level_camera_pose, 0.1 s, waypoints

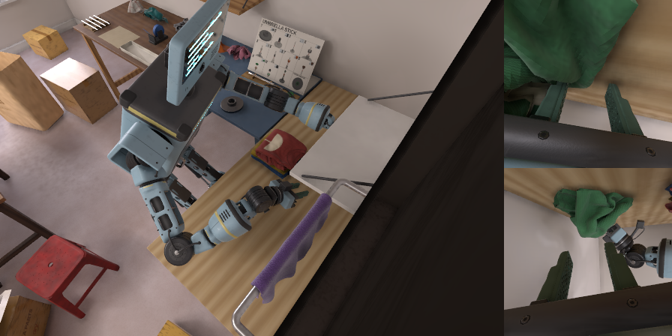R 151 920 552, 77 45 44, -56 17 81, 40. L 424 1056 740, 33 74 -58, 81 9 58, 45. Base. Camera 1854, -3 81 58, 100 4 0
R538730388577545544444517581040 L606764435533574442581509558045 B500500500

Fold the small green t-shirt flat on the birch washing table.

R538730388577546545443516581040 L606765435533574442581509558045
